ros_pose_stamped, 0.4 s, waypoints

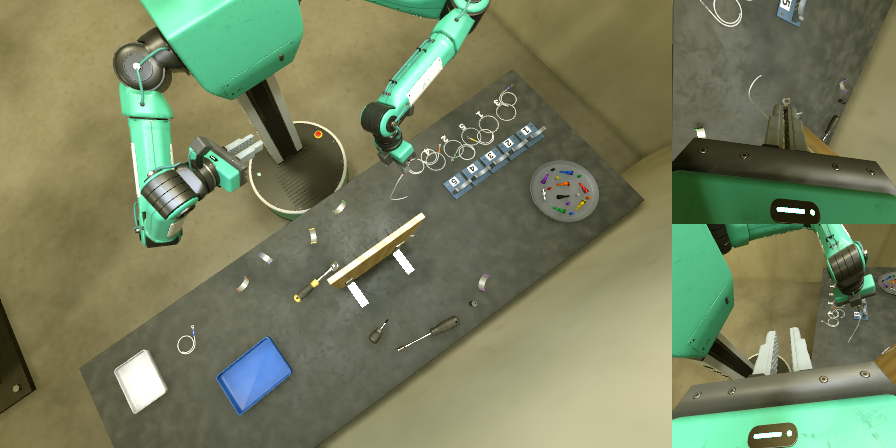R 420 -134 550, -27 83 -48, 95 31 0, 16. L 589 185 284, 41 18 -89, 90 10 43, 4. Base. Camera 818 -134 1183, -22 7 -97, 57 82 -8
right_pose: {position: {x: 0.4200, y: -0.1344, z: 0.5504}, orientation: {x: -0.504, y: -0.697, z: -0.301, w: 0.412}}
right_gripper: {position: 0.0161}
left_pose: {position: {x: 0.5885, y: 0.1854, z: 0.2836}, orientation: {x: 0.638, y: 0.735, z: 0.208, w: 0.099}}
left_gripper: {position: 0.0036}
base: {forward: 0.0000, left: 0.0000, turn_left: 0.000}

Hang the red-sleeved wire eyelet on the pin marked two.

right_pose: {position: {x: 0.4199, y: -0.1344, z: 0.5503}, orientation: {x: -0.503, y: -0.697, z: -0.301, w: 0.412}}
left_pose: {position: {x: 0.5921, y: 0.1692, z: 0.3372}, orientation: {x: 0.843, y: 0.447, z: 0.284, w: 0.095}}
left_gripper: {position: 0.0000}
base: {forward: 0.0000, left: -0.0001, turn_left: 0.000}
